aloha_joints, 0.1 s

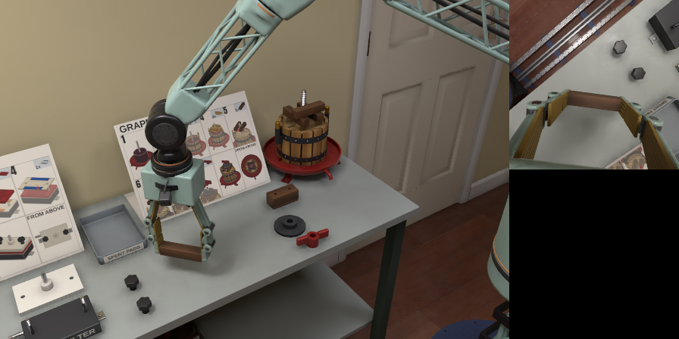R joints -61 58 81 0 40 107, 474 807 852, 0 1 -100, 72 69 1, 108. Torso joints 187. Base. Camera -413 1122 1680, 72 -43 -55, -52 -85 -2
[-1.066, 1.017, 1.417, 0.007, 0.695, 1.871, 0.62, 0.187, 0.000, 0.000, 0.000]

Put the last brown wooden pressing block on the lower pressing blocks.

[-1.014, 0.978, 1.466, 0.008, 0.705, 1.756, 0.55, 0.187, 0.000, 0.000, 0.000]
